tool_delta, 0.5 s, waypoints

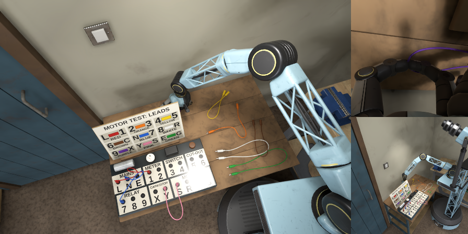R -51 1165 589, -7 100 -3, -93 -8 -37, 0, tips 0 -14 158, 30 124 157, 0 6 162, -30 125 157. Camera 1172, -6 91 42, 100 6 0

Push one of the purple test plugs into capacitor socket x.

R500503467500500500501t500513493i500494505m500479486r500493506
